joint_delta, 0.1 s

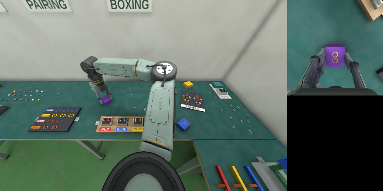R joints 19 105 -92 96 -75 87 29, 682 261 31, 0 0 -100, -74 67 0, 47. Torso joints 575. Base. Head 0 45. Camera 237 0 507, 71 0 -71, 0 -100 0

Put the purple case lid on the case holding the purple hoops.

R504518520494520519490498 B500500500
